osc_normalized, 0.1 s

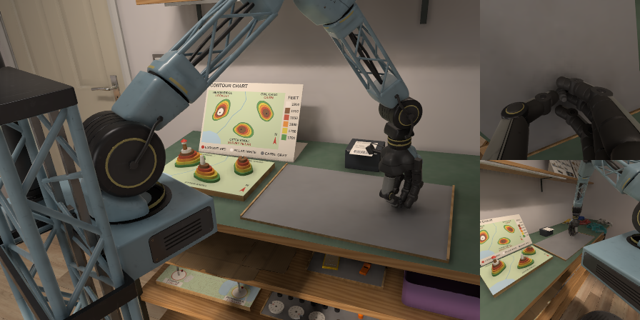R 760 -209 37, 10 -1 -100, 99 -13 10, 12, tips 0 -14 174, 30 2 174, 0 21 179, -30 1 174. Base. Camera -219 -661 661, 59 69 -42, 73 -68 -9

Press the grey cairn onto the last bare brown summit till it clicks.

[0.000, 0.003, 0.017, 0.000, 0.000, 0.000, 1.00, 0.000, 0.000, 0.000, 0.000, 0.000, 0.000, 0.000, 0.000, 0.000, 0.000, 0.000, 0.000, 0.000, 0.000, 0.000]
